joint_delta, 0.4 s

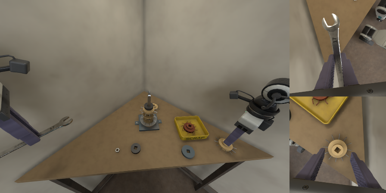R joints 72 90 -76 118 -92 86 2, 343 -427 69, 0 0 -100, 44 -90 0, 65. L joints 138 64 -120 120 114 -93 -1, 359 290 221, 0 0 -100, -80 -60 0, 17. Torso joints 326. Base. Camera 155 -12 506, 76 -11 -64, -14 -99 0

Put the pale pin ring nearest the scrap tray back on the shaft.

R475494483496478465504485 L500500500500500500500483 B500500500
